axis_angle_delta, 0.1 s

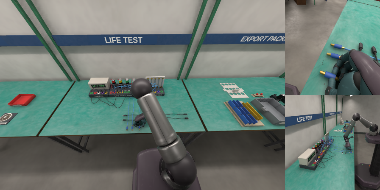R 362 169 -5, -45 3 -89, 5 100 1, 0, tips 19 35 105, 19 57 106, 6 44 66, -10 40 59, -21 40 54. Base. Camera 20 152 785, 67 -2 -74, -3 -100 0

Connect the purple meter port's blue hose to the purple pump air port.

position: 0.0 0.1 0.7; rotation: -0.94 0.20 -0.29 0.1; thumb: 0.1 1.8 -1.0; index: 0.3 -1.7 -1.1; middle: 0.0 0.0 -0.3; ring: 0.0 0.1 -0.3; little: 0.0 0.0 -0.1
base: 0.0 0.0 0.0
